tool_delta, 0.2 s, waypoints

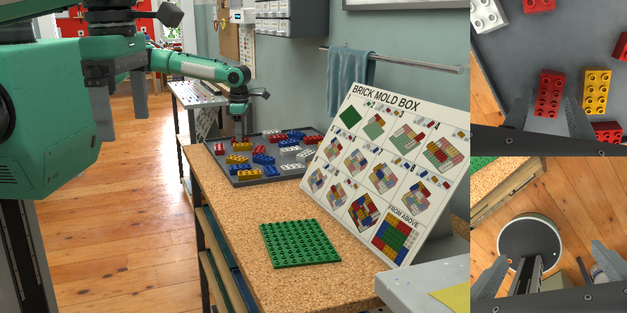R -166 145 586, 0 100 0, -18 0 -98, 110. L -1 418 1391, -1 100 0, -18 -1 -98, 44. Base. Camera 451, -2 33 94, 100 5 0

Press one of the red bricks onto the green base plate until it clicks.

R501500500500500500500 L500500506501501499500 B500500500
